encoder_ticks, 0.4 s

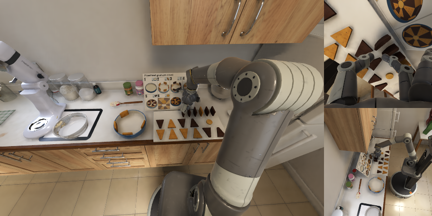R joints 6 20 20 104 -28 65 31, 577 92 105, 4 -2 -100, 87 -50 4, 20, tips 0 -23 176, 30 123 158, 0 21 178, -30 125 157. Torso joints 740. Base. Head 11 47. Camera 18 172 695, 67 13 -73, 18 -98 0
2111,2278,2271,3231,1735,2787,2396,20,0,-23,176,30,123,158,0,21,178,-30,125,157,740,0,0,2048,2169,2584

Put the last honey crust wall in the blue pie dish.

2117,2339,2157,3129,1740,2839,2651,20,0,-23,176,30,125,157,0,20,178,-30,124,157,740,0,0,2048,2168,2584
